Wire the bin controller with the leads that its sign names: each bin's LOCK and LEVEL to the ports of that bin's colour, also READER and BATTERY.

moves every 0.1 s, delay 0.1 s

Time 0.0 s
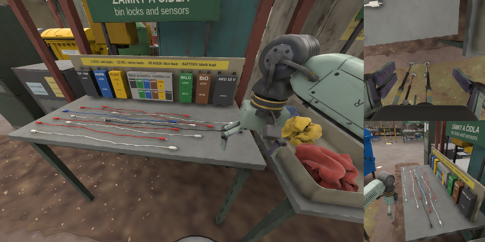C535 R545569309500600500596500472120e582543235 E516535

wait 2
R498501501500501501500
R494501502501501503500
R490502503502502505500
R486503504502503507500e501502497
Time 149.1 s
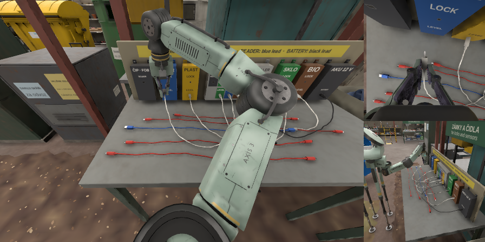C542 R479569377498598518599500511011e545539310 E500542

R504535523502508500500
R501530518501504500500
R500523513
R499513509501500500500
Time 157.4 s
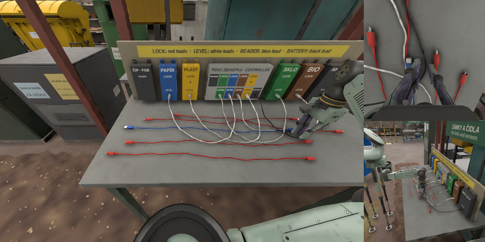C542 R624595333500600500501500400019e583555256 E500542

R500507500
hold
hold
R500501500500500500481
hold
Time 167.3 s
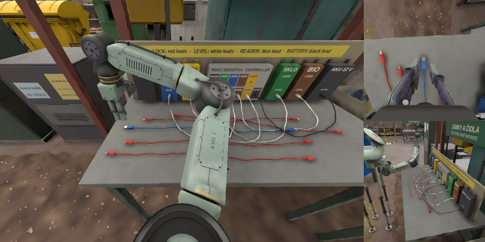C542 R435580351492600500506500600023e521548326 E500542

R515523499500499499500
R517528499500499499500e519514498
R511527499500499500500e514513499
R505523499500499500500e509511500
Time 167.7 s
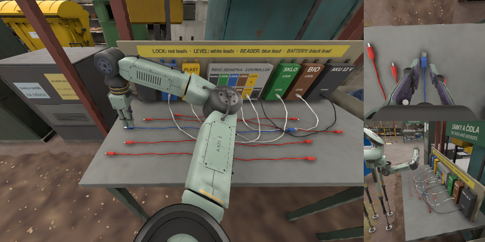C542 R441591350493600501504500600023e528553326 E500542

R502516500
R501508500
R500504500
hold
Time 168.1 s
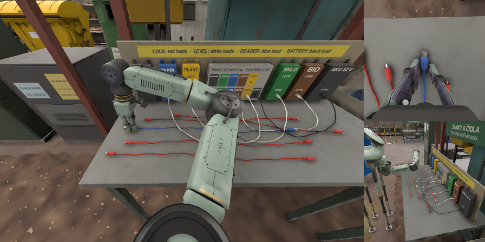C542 R441597350493600501504500600022e530557326 E500542

R500502500500500500478
hold
hold
hold
R500501501
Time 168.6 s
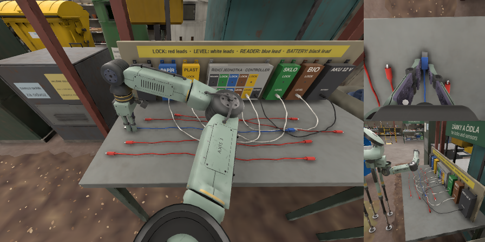C542 R441597350493600500504500600015e530557326 E500542

hold
hold
hold
R498497501
R496493501
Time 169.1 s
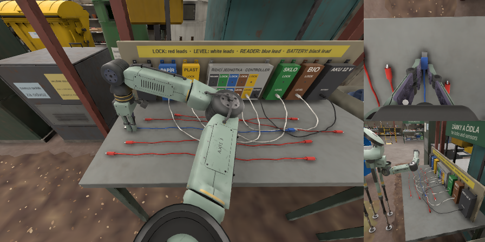C542 R441597350493600500504500600014e530557326 E500542

R490488500
R484485500
R476486500
R471489499e473490505
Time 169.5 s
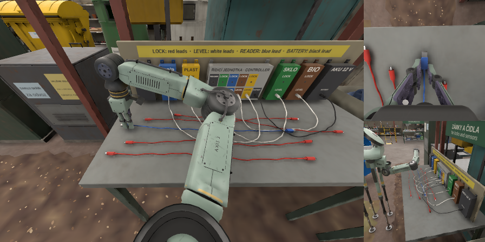C542 R437592350493600501504500600014e526555327 E500542

R469494497e472490504
R468497496
R467499496500499500500
R466499496
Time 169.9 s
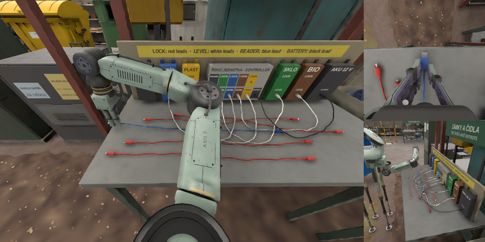C542 R424589349493600500504500600014e513551330 E500542

R466499495500499501500
R467499495501499501500e471496500
R467500495e470495499
R466499495500499501500e469497498
